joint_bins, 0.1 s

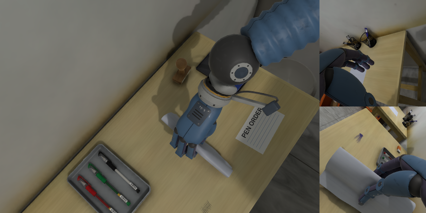R joints 58 121 -70 133 121 -33 -44, 367 -563 66, -1 -1 -100, 76 65 -1, 13, tips 15 27 144, 23 56 142, 6 56 142, -10 56 138. L joints 95 27 -69 106 55 -98 70, 752 -5 240, 0 0 -100, -100 0 0, 116, tips 15 27 139, 23 -111 142, 6 -111 142, -10 -112 137. Torso joints 221. Camera 416 -375 670, 5 -44 -90, -99 8 -10

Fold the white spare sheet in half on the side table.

119 125 136 128 118 126 140 29 128 128 128 128 128 128 128 128 128 128 128 128 128 128 128 128 128 128 128 255 128 128 128 128 128 128 128 128 128 128 128 128 128
